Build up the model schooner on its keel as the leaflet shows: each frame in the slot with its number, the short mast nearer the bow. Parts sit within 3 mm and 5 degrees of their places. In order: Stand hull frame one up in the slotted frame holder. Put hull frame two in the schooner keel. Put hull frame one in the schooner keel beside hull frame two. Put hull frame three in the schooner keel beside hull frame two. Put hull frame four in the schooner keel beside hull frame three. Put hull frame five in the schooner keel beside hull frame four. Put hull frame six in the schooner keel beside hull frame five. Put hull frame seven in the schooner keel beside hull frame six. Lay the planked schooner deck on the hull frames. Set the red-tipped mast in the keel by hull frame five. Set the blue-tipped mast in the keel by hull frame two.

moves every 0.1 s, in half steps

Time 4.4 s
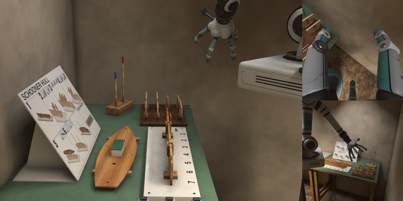C516 R570541615501573568598513485158t500410647i585472647m553573647r447573647l415472647e622425521

R502498501
Ri502499499l498499499
Ri510497495l490497495
Ri519494489l481494489
Ri518494489l482494489
Ri516495489l484495489
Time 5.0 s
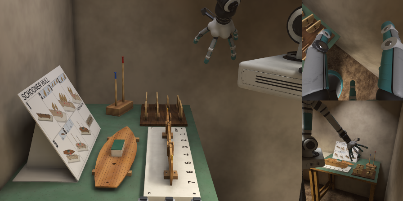C516 R570541615501573568598513485158t500410647i603466637m553573647r447573647l397466637e622425521

Ri512496491l488496491
hold
hold
R502500501499502502500
R498500504500508504500t500504500m498497500r502497500
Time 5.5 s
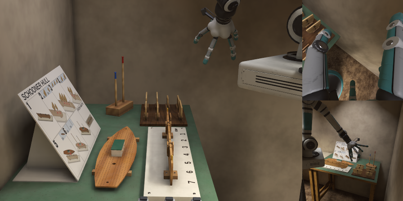C516 R570541615501573568598514483158t500410647i613463629m553573647r447573647l387463629e621425521

R493500510500516509500t500507500m496494500r504494500
R487498514502524514500t500510500m494492500r506492500
R484498517501530518500t500510500m494492500r506492500
R484498517501534518500t500509500m494492500r506492500
R484498517502534519500t500507500m494491500r506491500
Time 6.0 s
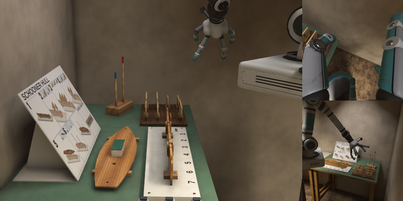C516 R565541619508573568587527460134t500425647i613463629m544561647r456561647l387463629e616425526

R484498517502532519500t500505500m494491500r506491500
R485498517502532519500t500505500m494491500r506491500
R485498517500534520500t500506500m493491500r507491500
R484498517500532520500t500507500m493491500r507491500
R484498517501532518500t500508500m493491500r507491500
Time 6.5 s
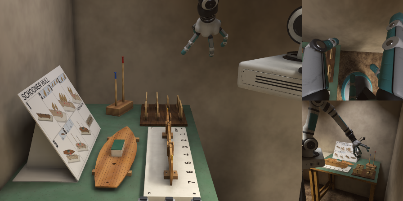C516 R561541623516575565565541437106t500434647i613463629m534547647r466547647l387463629e609427532

R484498517502532519500t500508500m493491500r507491500
R485498517502532519500t500508500m493491500r507491500
R485496517502532519500t500508500m493491500r507491500
R485496517501534518500t500508500m493490500r507490500
R484498517501534518500t500510500m493490500r507490500
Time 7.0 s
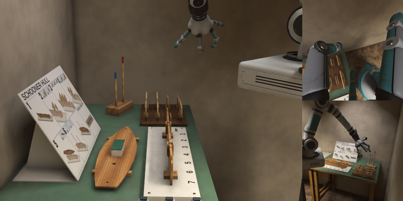C516 R556541628522577560535551421075t500447647i613463629m524534647r476534647l387463629e603429537

R485498517502532519500t500511500m493490500r507490500
R485496517502532519500t500511500m493490500r507490500
R485496517501532518500t500511499m493490499r507490499
R485496517500532520500t500511499m493490499r507490499
R486498516502532521500t500511500m493490500r507490500
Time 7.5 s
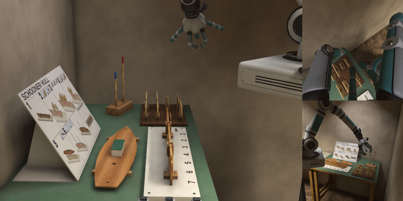C516 R551541632526581553501555416041t500464646i613463629m514520647r486520647l387463629e598432542

R485496517502534519500t500511500m497496500r503496500
R485498517501534518500t500511500m497496500r503496500
R485498517501532518500t500511500
R485498517502532519500t500505500m499498499r501498499
R485496517502532519500t500507496i499501501m495493496r505493496l501501501
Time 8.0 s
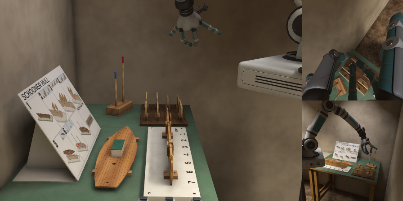C516 R546541637527585546466553422023t500478647i613463629m511514646r489514646l387463629e594435547

R486496516502532519500t500501500i500500499m500499500r501499500l500500499
R486496516502532521500t500503501i500500499l500500499
R487498518500532520500t500505498i499500501m498497498r502497498l501500501
R487498518501534518500t500515491i497501503m492489492r508489492l503501503
R485498517501534518500t500501501i501500500m501502501r499502501l499500500
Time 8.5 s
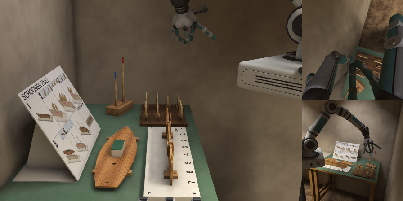C516 R542541641525589539436545438004t500490641i611464631m507507642r494507642l389464631e591438552

R484496517502532519500t500500501i499500501m500500501r500500501l501500501
R485496517502532519500t500502500i495502504m497498499r503498499l505502504
R488496517502532519500t500496502i501500499m502504502r497504502l499500499
R488498517502532521500r497505502
R486498516500532520500
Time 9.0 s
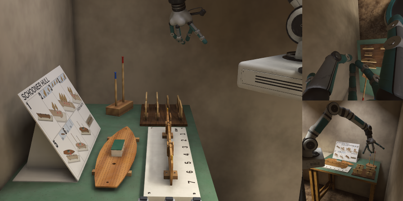C516 R537540646520592533414533462016t500484646i612464630m509512646r491512646l388464630e589441556

R485496517501532518500i502499498l498499498
R485496517502532519500
R486498516502534519500
R486496516502534521500
R485498517500532520500
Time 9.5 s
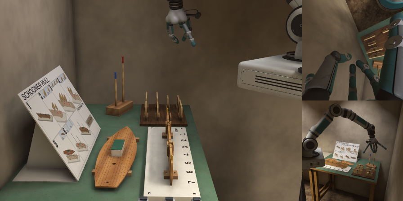C516 R533540650515594529403519488019t500482646i613463629m510514646r490514646l387463629e587443560

R485498517501532518500
R488498517502532519500
R489498515502532519500
R490496513501526516500
R493498510501518512500
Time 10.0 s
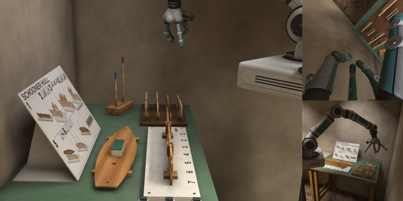C516 R528540654507596527401503516019t500482646i613463629m510514646r490514646l387463629e586446563

R497498505499510506500
hold
hold
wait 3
R505496498
hold
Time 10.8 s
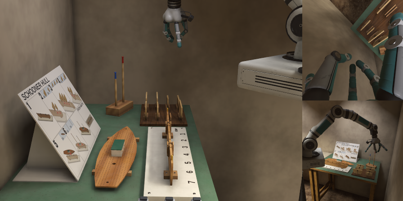C516 R528540655506596527402500520019t500482646i613463629m510514646r490514646l387463629e586446564

hold
hold
B500499501
B496493511
B491481528
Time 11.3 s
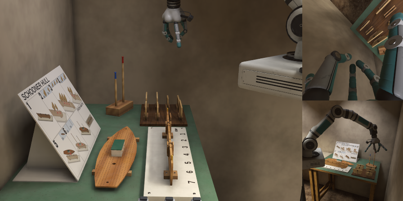C516 R526540653506596527402501518019t500482646i613463629m510514646r490514646l387463629e587446564

B486469546
B483463555
B483463555
B486469546
B492480530
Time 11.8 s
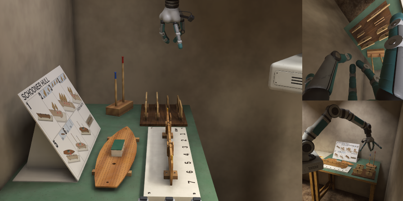C516 R522539638500596527400500500019t500482646i613463629m510514646r490514646l387463629e596446560

hold
hold
hold
hold
hold
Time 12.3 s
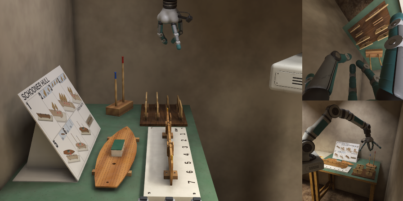C516 R520540637500596527400500499019t500482646i613463629m510514646r490514646l387463629e596446560

hold
hold
hold
hold
R503500499
R504506500e499510502
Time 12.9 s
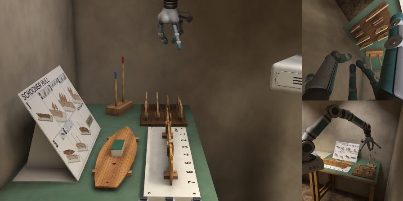C516 R520540637500596527400500500019t500482646i613463629m510514646r490514646l387463629e596446560

R504516500e499520502
R502528501e499532502
R502536501e497540501
R503546499e497546503
R503552499e497546503
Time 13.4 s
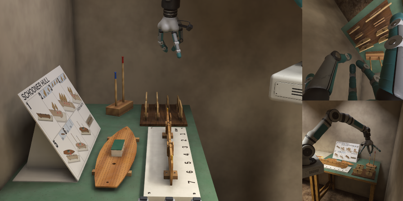C516 R520550637500596527400500500019t500482646i613463629m510514646r490514646l387463629e596454560

R503544499e497544501
R504540500e499544502
R504540500e499544502
R504538502e499544502
R502538501e497544501
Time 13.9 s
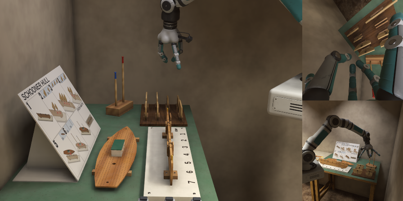C516 R520562637500596527400500499019t500482646i613463629m510514646r490514646l387463629e596466561

R503540499e497544501
R503540499e497544501
R502540501e499544502
R502540501e499544502
R503540499e499544502
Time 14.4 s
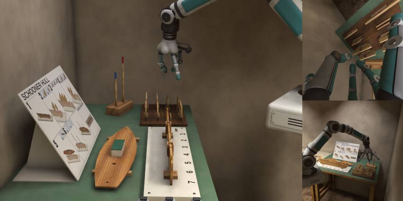C516 R520573637500596527400500499019t500482646i613463629m510514646r490514646l387463629e596477561

R504538500e500544500
R504540500e499544502
R502540501e499544502
R502540501e497544501
R503540499e499544502
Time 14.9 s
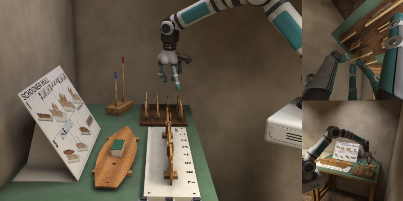C516 R520584637500596527400500499019t500482646i613463629m510514646r490514646l387463629e596488561

R503536499e500542500
R503530499e500540500
R502520501e500532500
hold
hold
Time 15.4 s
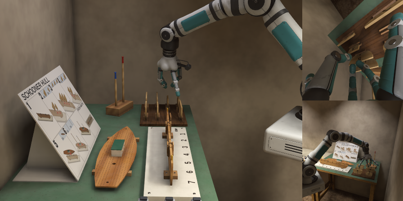C516 R520590637500596527400500499019t500482646i613463629m510514646r490514646l387463629e596497560

hold
hold
hold
R501516498
R502534496
R502548496
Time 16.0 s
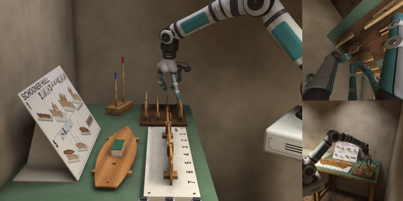C516 R520594636500596527400500500019t500482646i613463629m510514646r490514646l387463629e596497561

R502550496
R503548499
R502540501
R503532499
R503524499
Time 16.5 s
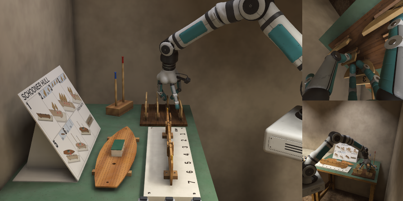C516 R520606636500596527400500500019t500482646i613463629m510514646r490514646l387463629e593501563

R503514499
hold
hold
Rt500501500m499499500r501499500
Rt500505500m497496500r502496500
hold
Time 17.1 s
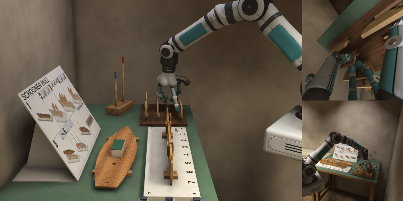C516 R520607636500596527400500500014t500485646i613463629m509512647r491512647l387463629e592501563

Rt500505500m497496500r503496500
Rt500505500m497496500r503496500
Rt500505500m497496500r503496500
Rt500505500m496495500r503496500
Rt500503498m497496498r503497498
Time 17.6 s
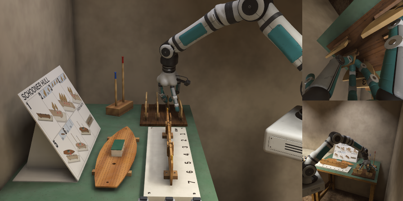C516 R520607636500596527400500499006t500490648i613463629m507509649r493509648l387463629e592501563

Rt500510493i496501504m494491493r506492493l504501504
Rt500516488i494502505m490487488r510487489l506502505
Rt500518487i494502505m490487488r510487489l506502505
Rt500517488i494502505m490487489l506502505
Rt500517489i494502505l506502505
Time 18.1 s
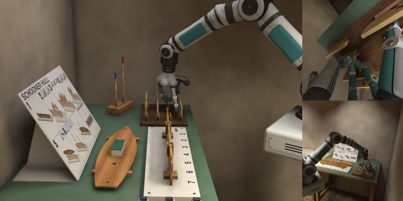C516 R520608636500596527400500500003t500491645i606466635m506508646r494508646l394466635e592501563

Ri494502505r509488491l506502505
Ri494502504l506502504
R502494501i494502504l506502504
R502472501
R503444499i495502503l505502503
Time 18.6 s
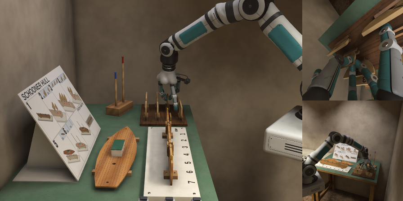C516 R520604636500596527400500499003t500491646i598468641m506508646r494508646l402468641e593501563

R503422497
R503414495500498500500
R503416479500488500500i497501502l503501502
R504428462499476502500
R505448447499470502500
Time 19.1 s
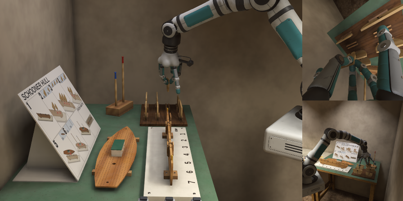C516 R520584630496596527401499488003t500491646i593470644m506508646r494508646l407470644e600493556

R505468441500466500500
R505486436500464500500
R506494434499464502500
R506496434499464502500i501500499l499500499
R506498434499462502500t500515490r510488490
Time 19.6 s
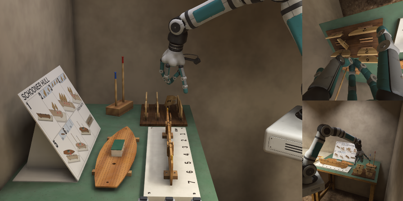C516 R521581613487596525410499456000t500496643i593470644m506505645r494505645l407470644e608485547

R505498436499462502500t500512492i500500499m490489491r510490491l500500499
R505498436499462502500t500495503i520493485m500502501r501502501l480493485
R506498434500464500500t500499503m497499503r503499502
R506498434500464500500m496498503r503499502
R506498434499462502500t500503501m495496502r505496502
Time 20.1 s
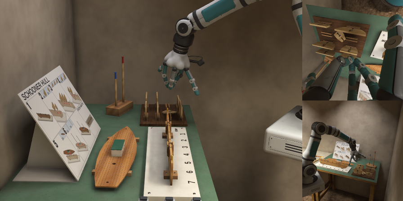C516 R521581595478596519431499428001t500493647i611464630m506506650r493506649l389464630e616480539

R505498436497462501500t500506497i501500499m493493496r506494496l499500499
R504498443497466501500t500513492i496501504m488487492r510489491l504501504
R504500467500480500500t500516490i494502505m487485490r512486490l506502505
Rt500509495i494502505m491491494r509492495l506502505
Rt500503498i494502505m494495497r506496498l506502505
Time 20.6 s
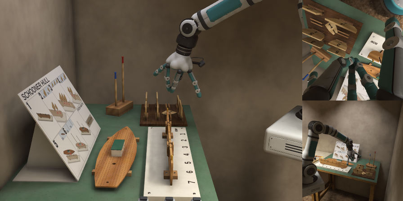C516 R521581585475596514446498416000t500495647i606465635m506504650r494504649l394465635e620478535

Rt500503498i494502505m494496497r505497497l506502505
R503498508498504499500t500500499i496501503m496498498r504499498l504501503
R502498525497510497500t500486501i501500499m504510501r495511500l499500499
R501498547494516493500t500470501i508497493m516525499r486524500l492497493
R499498559491522491500t500469500i510497491m516526496r482529498l490497491
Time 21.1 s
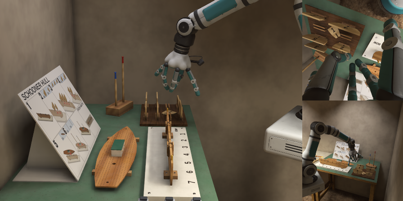C516 R521581592480597513439498421029t500474648i607465634m512516650r487517649l393465634e617480538

R499498565491524491500t500476499m517525498r486521498l492497493
R498498567491526491500t500487498m510515497r490514497
R500498568491526491500t500494500r495506499
R500498566490526489500t500498500i501500500
R500504566490524489500i500500501r499501500
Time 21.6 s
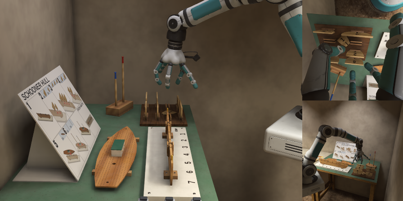C516 R521581608490599508423497436071t500456647i613464629m525535647r475535647l387463629e607486549

R499514565491524491500i501500500
R498532561493524492500
R500552548494518493500
R503564532495512496500
R501558516
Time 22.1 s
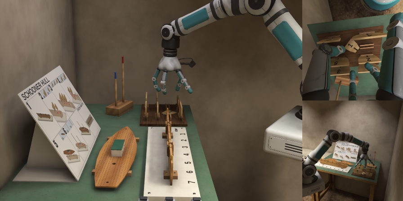C516 R520592622498600501413499451071t500456647i613464629m526535647r474535647l387463629e597496561

R502540505500502500500
R503518499
R503502499
hold
hold
R503512499500502500500
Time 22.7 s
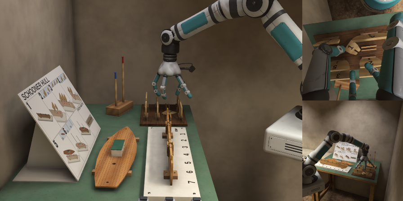C516 R520597622499600501412499452071t500456647i613464629m526535647r474535647l387463629e595498562

R503526499498502499500
R501534498498502499500
R503534499
R503534499
R503534499
